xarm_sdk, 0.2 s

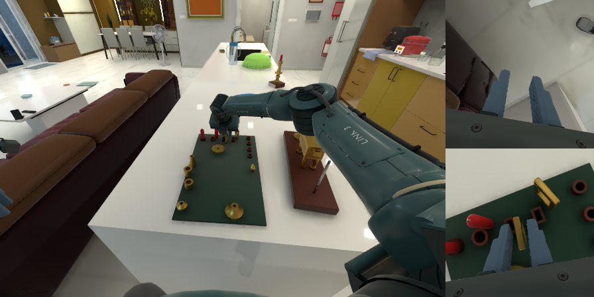R 708 -292 61, 44 -29 -85, -56 -83 -1, 20. L 530 361 121, 0 1 -100, -97 -25 0, 27. Base. Head -22 38. Camera 109 -32 486, 73 -29 -62, -37 -93 0
right.set_servo_cartesian([707.9, -291.8, 61.4, -179.6, -31.9, -34.5])
right.set_gripper_position(155)
left.set_servo_cartesian([529.9, 361.4, 121.3, 180.0, 0.5, -75.5])
left.set_gripper_position(206)
base.move(0.0, 0.0, 0.0)
head.move(-21.9, 38.1)

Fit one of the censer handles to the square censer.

right.set_servo_cartesian([707.8, -292.0, 62.3, -179.6, -31.9, -34.4])
right.set_gripper_position(0)
left.set_servo_cartesian([529.8, 361.4, 121.3, 180.1, 0.5, -75.5])
